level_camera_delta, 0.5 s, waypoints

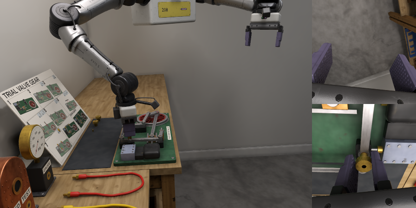R -119 375 855, 0 100 0, 22 0 -98, 24. L 389 106 982, -11 99 -11, -84 -3 54, 94. Base. Camera 450, -2 31 95, 100 6 0

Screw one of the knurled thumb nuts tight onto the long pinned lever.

R499500499500511500515 L500500500 B500500500
